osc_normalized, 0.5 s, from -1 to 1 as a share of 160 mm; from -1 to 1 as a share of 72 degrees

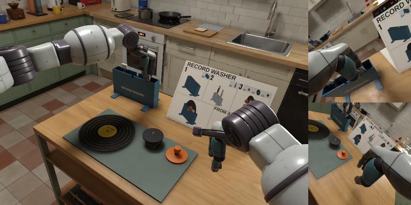R 639 -115 194, -1 1 -100, 90 43 0, 36, tips 21 30 153, 30 86 155, 6 86 155. L 958 393 179, 1 -4 -100, -100 -3 -1, 5, tips 21 -43 153, 30 -68 154, 6 -68 154. Base. Camera 138 -236 698, 68 48 -55, 60 -80 5

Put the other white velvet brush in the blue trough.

[0.000, 0.000, 0.000, 0.000, 0.000, 0.000, 0.23, 0.000, -0.031, 0.007, 0.000, 0.031, 0.000, 0.000, 0.026, 0.000, -0.001, 0.004, 0.003, 0.000, 0.000, 0.000, 0.88, -0.008, 0.102, 0.031, 0.006, -0.072, 0.025, -0.004, -0.037, 0.015, 0.000, 0.000, 0.000]
